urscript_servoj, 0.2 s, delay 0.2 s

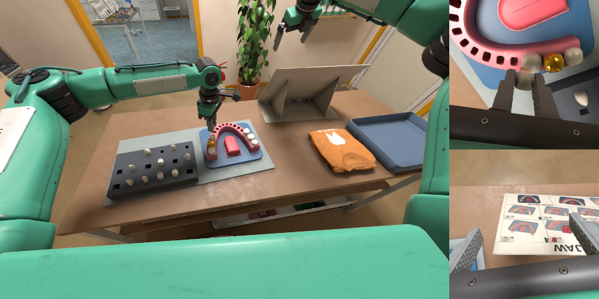R joints 116 31 -108 58 -82 77 11, 821 -308 341, 42 -4 -91, 23 -96 15, 110. L joints 95 19 -94 92 95 -88 -40, 584 17 130, -1 0 -100, -92 39 1, 22. Torso joints 521. Base. Camera 132 -6 545, 62 -4 -78, -6 -100 0
servoj([2.0308, 0.5382, -1.8876, 1.0180, -1.4311, 1.3379, 0.1926]) # right
rq_move(0) # right
servoj([1.6628, 0.3391, -1.6383, 1.6132, 1.6620, -1.5367, -0.6993]) # left
rq_move(203) # left
set_torso([0.521])
set_base([0.000, 0.000, 0.0000])

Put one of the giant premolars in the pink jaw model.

servoj([2.0298, 0.5398, -1.8882, 1.0221, -1.4323, 1.3357, 0.1950]) # right
servoj([1.6480, 0.1635, -1.6286, 1.4222, 1.6563, -1.5392, -1.0159]) # left
rq_move(254) # left
set_torso([0.522])
set_base([0.000, 0.000, 0.0001])
